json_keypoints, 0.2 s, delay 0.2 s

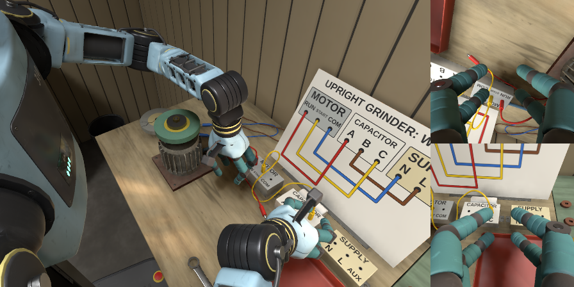R 483 -179 971, 76 20 -62, 26 -97 0, 21, tips 19 -19 131, 19 19 131, -19 19 131, -19 -19 131. L 412 19 946, 7 -6 -100, -55 83 -9, 35, tips 18 25 131, 19 -26 131, -19 -25 131, -19 25 131. Base. Camera 222 -337 1453, 27 64 -72, 91 -40 -2
{"right": {"points": [392.3, -203.1, 1045.2, 478.2, -158.9, 971.0, 488.7, -198.8, 970.9], "thumb": [18.6, -18.9, 130.9], "index": [18.6, 18.6, 131.1], "middle": [-18.6, 19.3, 130.9], "ring": [-18.6, -18.9, 130.6]}, "left": {"points": [403.5, 25.9, 1065.2, 396.8, 41.5, 943.3, 426.8, -4.2, 948.1], "thumb": [18.3, 25.2, 131.2], "index": [18.6, -25.9, 131.3], "middle": [-18.6, -25.5, 131.3], "ring": [-18.6, 25.5, 131.1]}, "base": [0.0, 0.0, 0.000]}

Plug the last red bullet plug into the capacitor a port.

{"right": {"points": [390.5, -203.4, 1045.8, 476.5, -158.9, 971.9, 487.1, -199.2, 971.8], "thumb": [18.6, -19.1, 130.9], "index": [18.6, 18.9, 131.2], "middle": [-18.6, 19.3, 130.6], "ring": [-18.6, -18.8, 130.6]}, "left": {"points": [401.6, 25.4, 1065.9, 395.2, 41.0, 944.0, 425.1, -4.5, 948.8], "index": [18.6, -26.4, 131.2], "middle": [-18.6, -25.6, 131.2], "ring": [-18.6, 25.6, 131.1]}, "base": [36.0, 22.4, -0.085]}
